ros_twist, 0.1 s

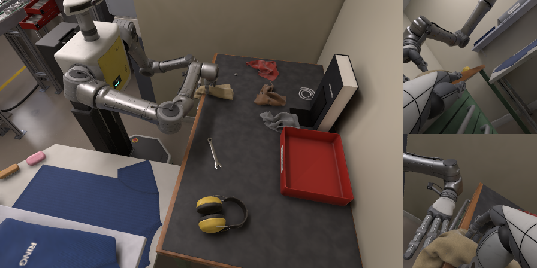R 541 180 941, -9 0 -100, 4 100 0, 46, tips 14 20 134, 24 82 135, 7 82 135, -11 80 131. L 448 210 812, 15 -62 -77, -18 74 -64, 38, tips 30 -105 101, 29 -152 108, 5 -166 110, -19 -156 105. Base. Camera 727 -835 1820, -14 61 -78, 98 21 -1

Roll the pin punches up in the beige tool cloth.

right_twist: {linear: {x: 0.000, y: 0.000, z: 0.000}, angular: {x: 0.00, y: 0.00, z: 0.00}}
right_gripper: {position: 0.031}
right_thumb: {thumb_x: 0.000, thumb_y: 0.000, thumb_z: 0.000}
right_index: {index_x: 0.000, index_y: 0.000, index_z: 0.000}
right_middle: {middle_x: 0.000, middle_y: 0.000, middle_z: 0.000}
right_ring: {ring_x: 0.000, ring_y: 0.000, ring_z: 0.000}
left_twist: {linear: {x: 0.002, y: -0.022, z: 0.001}, angular: {x: 0.00, y: 0.00, z: 0.00}}
left_gripper: {position: 0.038}
left_thumb: {thumb_x: 0.000, thumb_y: 0.000, thumb_z: 0.000}
left_index: {index_x: 0.000, index_y: 0.000, index_z: 0.000}
left_middle: {middle_x: 0.000, middle_y: 0.000, middle_z: 0.000}
left_ring: {ring_x: 0.000, ring_y: 0.000, ring_z: 0.000}
cmd_vel: {linear: {x: 0.000, y: 0.000}, angular: {z: 0.00}}
